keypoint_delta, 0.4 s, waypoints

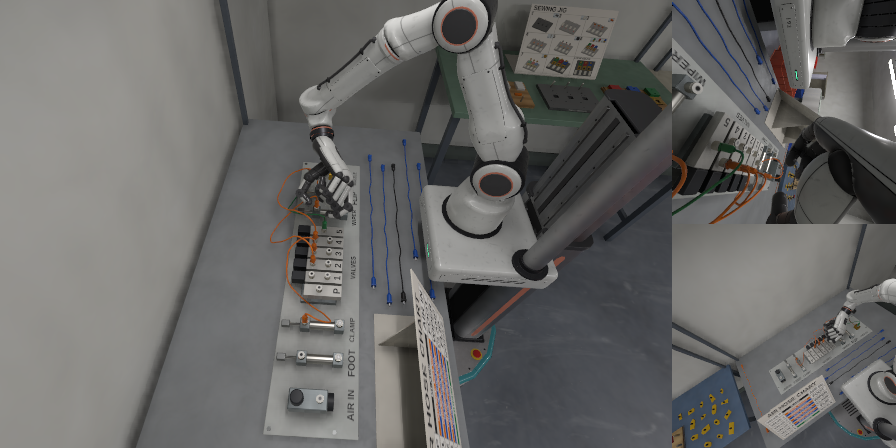R -11 723 573, -45 60 -67, 85 5 -53, 27, tips 23 33 154, 24 100 157, 9 61 105, -14 57 93, -31 56 85. Base. Camera 903, 5 80 59, 100 -6 0

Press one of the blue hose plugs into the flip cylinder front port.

R499500499t500500500i500499500m500500499r500501499l500500499 B490486500
